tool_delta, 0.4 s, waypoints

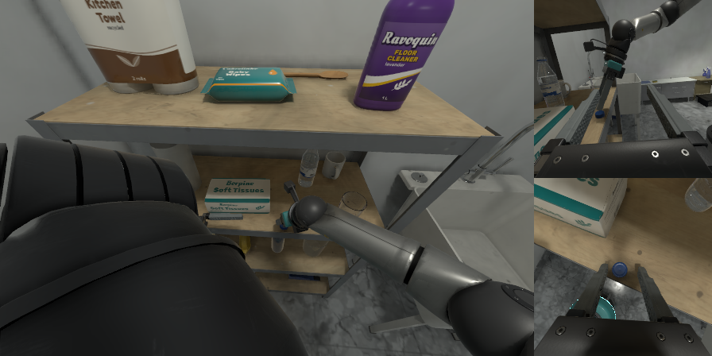R 67 536 322, -13 89 44, 96 1 28, 50. L -85 461 241, 99 -12 -5, -5 1 -100, 80. Head 49 46. Camera 1479, 0 72 69, 100 0 0

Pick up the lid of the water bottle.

R489495528500500499500 L500500500
